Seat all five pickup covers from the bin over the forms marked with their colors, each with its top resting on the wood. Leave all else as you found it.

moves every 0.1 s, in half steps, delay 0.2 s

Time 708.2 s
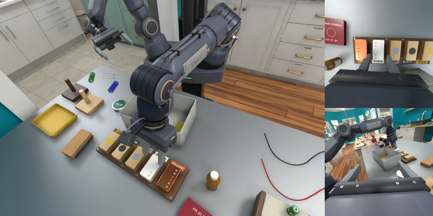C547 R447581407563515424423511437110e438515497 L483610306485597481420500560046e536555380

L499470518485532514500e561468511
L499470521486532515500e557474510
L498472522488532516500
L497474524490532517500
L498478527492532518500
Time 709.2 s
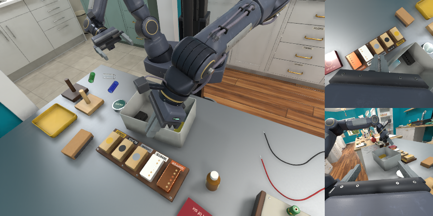C547 R447581407563515424423511437110e438515497 L481597318447583483469500595006e566543385

L495496536502534485500
L495498536501534482500
L497498536501532482500
L496500537499534483500
L495502536498534485500
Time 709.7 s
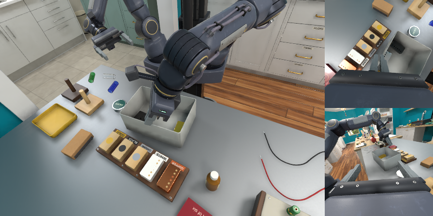C547 R447581407563515424423511438110e438515497 L480595327453589501502500600006e563545383

L495502536496534484500
L497506533496532484500
L499510525496528486500
L499514513497522489500
L501510505498514492500
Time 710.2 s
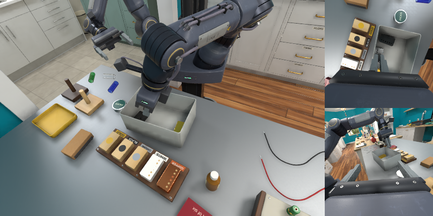C547 R447581407563515424423511438110e438515497 L478597336469595511533500594006e555545383

L501504503498506496500
L501502503498502499500
hold
hold
hold
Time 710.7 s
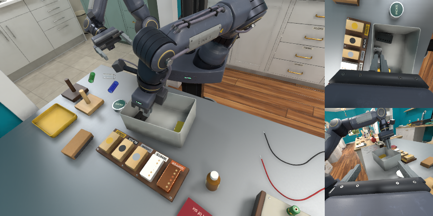C547 R447581407563515424423511437110e438515497 L478599337475596511542500591006e552546382

L503498502
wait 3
L502520501
L502542501
L502566501
L501572503
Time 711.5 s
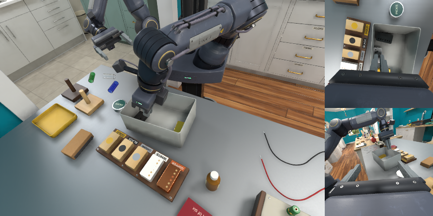C547 R447581407563515424423511437110e438515497 L478600337475596511541500591006e552547382

L501562503
L501538503
L502526501
L502520501
L503510507
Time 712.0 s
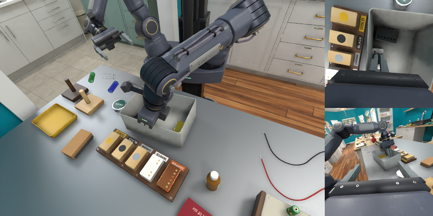C547 R447581407563515424423511437110e438515497 L478617338475596512541500591006e554551379

L506502513
L511502521e520496502
L514502527
L515502530
L513502529
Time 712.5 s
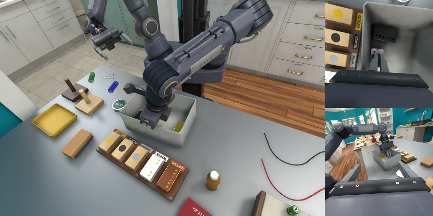C547 R447581407563515424423511437110e438515497 L479619340475596511541500591006e556550379

L513502529
L513502529
L510502522
L507502516
L502498508
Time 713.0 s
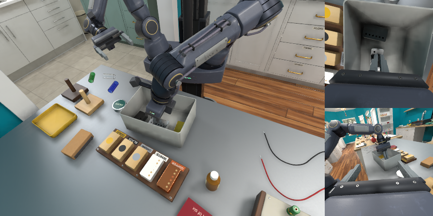C547 R447581407563515424423511437110e438515497 L482619347475596511541500591006e561546382

L502492504502500501540
L504486498505500508540
L505482491505500515540
L506486490508500518540
L506492490509500520500
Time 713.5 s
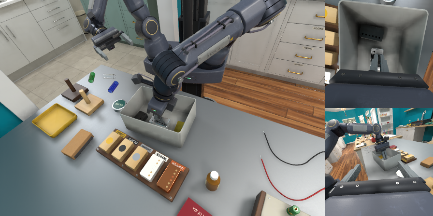C547 R447581407563515424423511437110e438515497 L483618348473595513541500591008e564545383

L505498491506500513500
L502500497503500507500
hold
hold
hold
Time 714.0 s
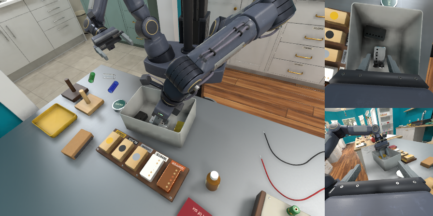C547 R447581407563515424423511438110e438515497 L484616345461590518541500591048e569549381

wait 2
L502508504499500502500
L504516505
L502520504
L502518501
L502514501
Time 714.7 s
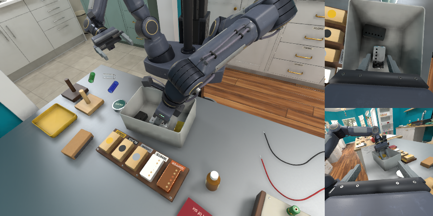C547 R447581407563515424423510437110e438515497 L484618346460590518541500591048e570549381

L502508501500500500481
L501504503
hold
hold
hold
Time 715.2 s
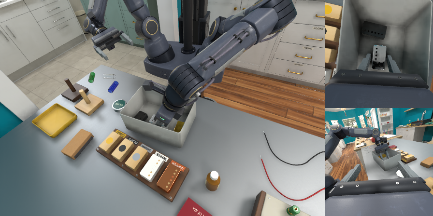C547 R447581407563515424423511437110e438515497 L484622346460590518541500591043e570550380

hold
L502500501500500500491
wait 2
L502474501
L502448501
L499430502501496503500
L500428500502490504500
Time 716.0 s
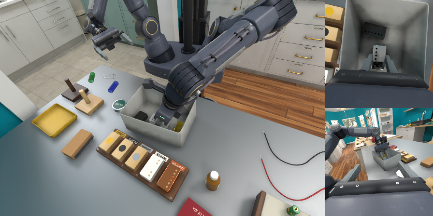C547 R447581406563515424423511438110e438515497 L485618346460590518541500591037e570550380

L499436497503478507500
L496444495504468509500
L496452491504466509500
L495454485503466511500
L491460476504464514500
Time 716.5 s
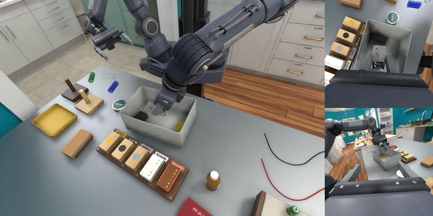C547 R447581407563515424423510437110e438515497 L484601345452587512523499597037e572542386

L487470467502464513500
L484482460501464510500
L482488459500464512500
L483494458500464512500
L483496455500462507500
